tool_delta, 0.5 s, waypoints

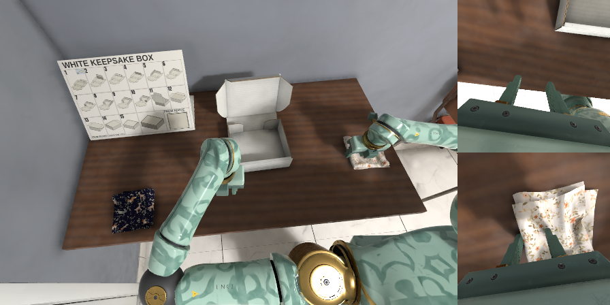R 452 749 419, 4 98 17, 100 -5 4, 44. L -30 639 239, -1 100 0, 100 1 0, 50. Base. Camera 764, -2 87 50, 100 2 0

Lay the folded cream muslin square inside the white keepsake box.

R500506502500501500490 L500500500500500500500 B500500500
